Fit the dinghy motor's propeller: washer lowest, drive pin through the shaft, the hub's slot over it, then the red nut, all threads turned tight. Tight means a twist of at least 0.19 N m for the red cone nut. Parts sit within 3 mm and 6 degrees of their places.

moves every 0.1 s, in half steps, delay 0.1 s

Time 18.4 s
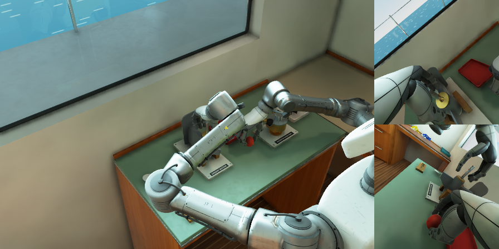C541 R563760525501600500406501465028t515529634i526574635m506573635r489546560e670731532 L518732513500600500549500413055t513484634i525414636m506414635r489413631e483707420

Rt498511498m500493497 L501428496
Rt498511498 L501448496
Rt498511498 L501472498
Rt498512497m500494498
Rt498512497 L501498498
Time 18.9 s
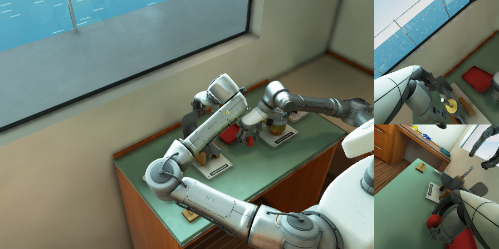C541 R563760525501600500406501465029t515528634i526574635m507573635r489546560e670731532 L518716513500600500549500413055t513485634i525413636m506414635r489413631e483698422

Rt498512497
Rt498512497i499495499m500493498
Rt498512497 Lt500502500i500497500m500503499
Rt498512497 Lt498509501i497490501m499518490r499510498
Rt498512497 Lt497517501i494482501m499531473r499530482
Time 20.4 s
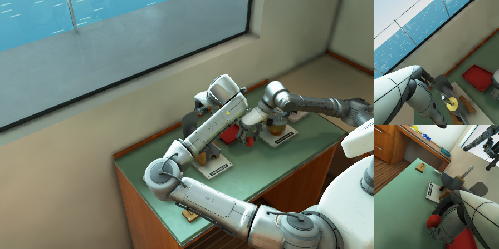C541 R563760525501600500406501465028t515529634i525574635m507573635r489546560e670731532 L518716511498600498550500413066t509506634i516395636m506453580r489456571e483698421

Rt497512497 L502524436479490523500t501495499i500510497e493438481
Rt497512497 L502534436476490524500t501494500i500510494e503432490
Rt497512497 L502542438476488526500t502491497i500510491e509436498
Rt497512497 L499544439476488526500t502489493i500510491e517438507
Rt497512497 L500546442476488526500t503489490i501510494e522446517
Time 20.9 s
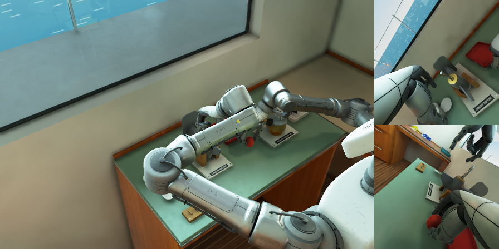C541 R563760525501600500406501465028t515529634i525574635m507573635r489546560e670731532 L517724494478596480558496419045t511493633i516412630m506453580r489456571e482682418

Rt497512497 L502548444476488526500t503490491i501510497e526452524
Rt497512497 L502550444474488526500t502490495i501510500e532454532
Rt497512497 L502550444474488526500t502492498i501510500e539458538
Rt497512497 L502552444476488526500i500505500e547464547
Rt497512497 L501554446476488526500t501496500i501506500e551470553
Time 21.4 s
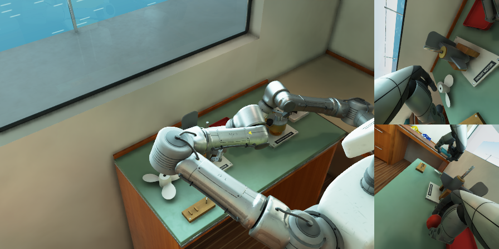C541 R563760525501600500406501465028t515529634i525574635m507573635r489546560e670731532 L516737478460580456568494427021t515477622i518427624m506453580r489456571e490669424

Rt497512497 L501556448476488526500t501496500e556476558
Rt497512497 L501558448476488526500t501494500e564488565
Rt497512497 L502560451476490524500e570498568
Rt496512497 L501562454479490523500t501495500e575508570
Rt496512497 L501556461484492520500t500499500i500501499e567514562
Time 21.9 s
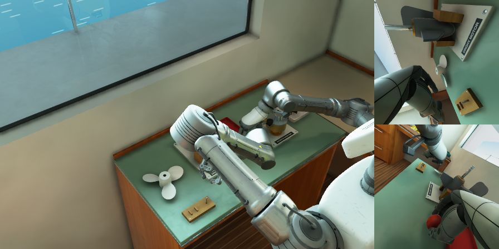C541 R563760525501600500406501465028t515529634i525574635m507573635r489546560e670731532 L515752463448556436577497436011t516470622i519433624m506453580r489456571e506663440

Rt496512497 L501548469488494513500t500496499i500505498m500500499r500500499e558522550
Rt496512497 L500534479494496507500t500498500i499500500m501500500r501500500e540512533
Rt496512497 L500520487t500497499i500502499m501500500e526506518
Rt496512497 L500508494t500499501i500498501m500500501r500500501e512504508
Rt496512497 Li500499500
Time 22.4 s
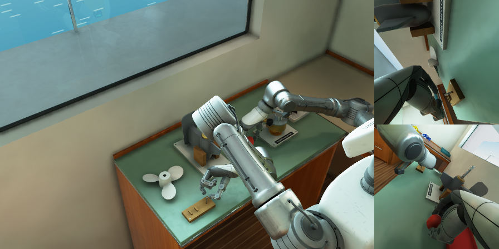C541 R564760525501600500406500465028t515529634i525574635m507573635r489546560e670731532 L515762456446543428580500440006t517466622i518434623m507453580r490456571e520666451

Rt496512497
Rt496512497
Rt496512497
Rt496512497 L501502496
Rt496512497 L499508496
Rt496512497 L499516498
Rt496512497 L499520498t501498499i500501500
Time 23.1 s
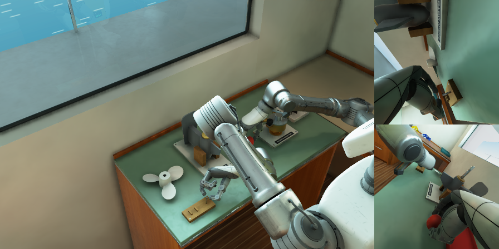C541 R564760525500600500406500465028t515529634i525574635m507573635r489546560e670731532 L515764456446544428580500440006t517465623i519433624m507453580r489456572e520666452

Rt496512497 L501518498500500500500t501494499i500504500
Rt496512497 L501512498i500505500
Rt496512497
Rt496512496i500496499 Lt501496500i501505500
Rt495512496 Lt501496500i501505500
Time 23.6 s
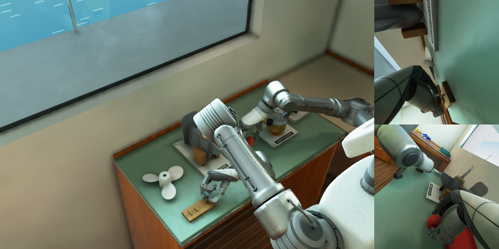C541 R564760525500600500406500465028t515529634i525574635m507573635r489546560e670731532 L515768456446544428580500440000t518460622i519437624m507453580r489456572e521670453

Rt495512497 Li501505500
Rt495512497 Lt500496501i500505500
Rt495512497 Lt500498499i500503498m500500499r500500499
Rt495513497 Li500502498m500500497r500500497
Rt495513496i499495499 Lt501495498i501504498m500500496
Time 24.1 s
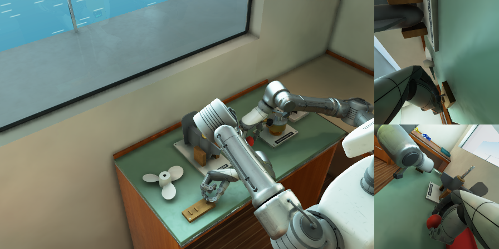C541 R564760525500600500406500465028t515529634i526573635m507573635r489546560e670731532 L515768456446544428580500440000t518456623i519443624m507453580r489456572e521670453

Rt496514496 Lr500500497
Rt496514496m500492497 L499496498m500500497r500500497
Rt495514497 L501490498m500500497
Rt495513497 L501480496501502498500
Rt495514497 L501470496500504494500
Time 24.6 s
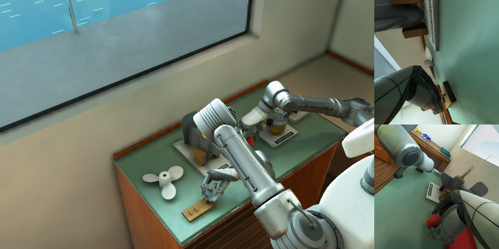C541 R563760525501600500406500465028t515529634i526574635m507573635r489546560e670731532 L515767456446544428580500440000t518456623i520442624m507453575r489456567e520669453

Rt495514496 L498458499500510487500
Rt496515496 L498450501501516482500
Rt496515496 L497446503501518475500r500499499
Rt496515496i499494499 L498444506500520473500
Rt496515496 L497444512500522471500
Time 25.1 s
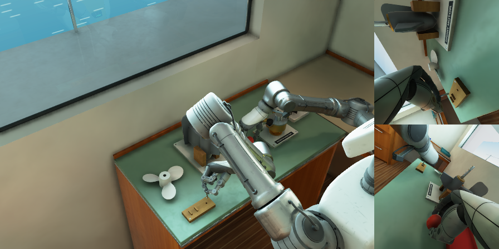C541 R564760525500600500406500465028t515529634i526573635m507573635r489546560e670731532 L515756457445551434572489432000t518456623i520442624m507453574r489456566e514656443

Rt496516496m500491497 L495444515500522471500
Rt496516496 L494446521500522471500
Rt496516496 L493450523502522471500
Rt496516496 L492450527502522471500e466474425
Rt496516495 L491454531500522471500
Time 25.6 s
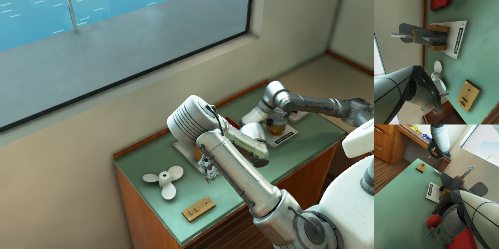C541 R563760525500600500406500465028t515529634i526573635m507573635r489546560e670731532 L514742463448566446551473418000t518456623i520442624m507453574r489455565e503644422

Rt496516495 L492456533500522471500
Rt495516495 L491460537502522471500
Rt495516496 L491462539502522471500
Rt495515496 L490464541500522471500
Rt495515496 L490466543502522471500
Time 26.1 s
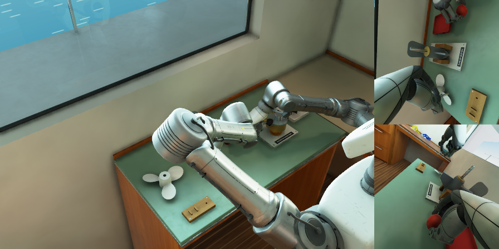C541 R563760525500600500406500465028t515529634i526573635m507573635r489546560e670731532 L512732474457579456524463410000t518456623i520442624m507453574r489455565e495641406

Rt495516496 L490470543502522471500
Rt495516496 L489472545502522471500
Rt495516496 L490476547502522471500
Rt495516496 L490478549502522471500e492520512
Rt495516495 L490480549500524471500
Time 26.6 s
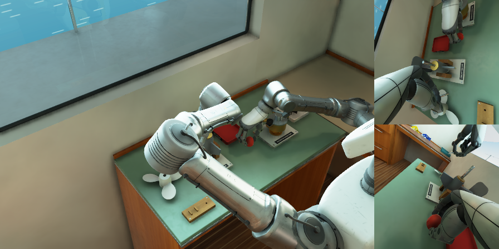C541 R563760525501600500406501465028t515529634i526573635m507573635r489546560e670731532 L510725487472589464494461408000t518456623i520442624m507453574r489455565e491645402

Rt495516495 L490480549500524471500
Rt495516495 L490484549502522471500
Rt495516496 L489488551502522473500
Rt495515496 L491492552502522473500
Rt495515496 L491496552502522471500
